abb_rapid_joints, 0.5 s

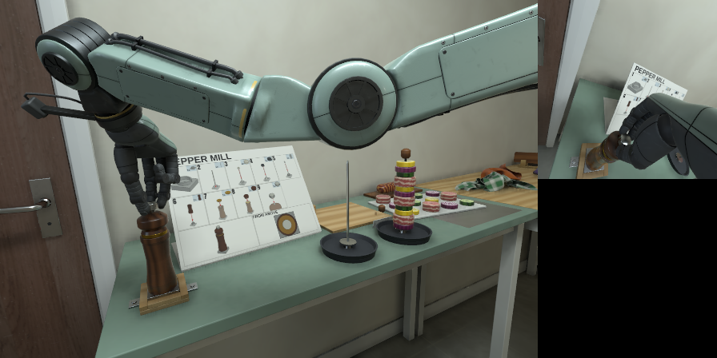R joints -20 68 43 -40 -110 80, 809 138 202, 0 0 -100, 27 -96 0, 18, tips 20 37 149, 31 74 150, 9 75 150, -14 49 77. Torso joints 589. Base. Camera 404 488 325, 40 -90 -19, -92 -39 -6
MoveAbsJ [-20.3,67.7,43.4,-39.6,-109.7,80.4], vmax, fine, tool0;
g_MoveTo 18.2;
Set_thumb [20.0,37.2,149.0];
Set_index [30.8,74.3,150.5];
Set_middle [8.7,74.7,150.5];
Set_ring [-13.5,49.1,76.6];
Set_torso [588.5];
Set_base [0.0,0.0,0.0];

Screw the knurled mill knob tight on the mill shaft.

MoveAbsJ [-20.4,67.9,43.2,-39.6,-109.6,80.4], vmax, fine, tool0;
g_MoveTo 22.5;
Set_thumb [20.0,35.1,149.2];
Set_index [31.0,76.9,150.7];
Set_middle [8.7,78.0,150.6];
Set_ring [-13.5,49.1,75.6];
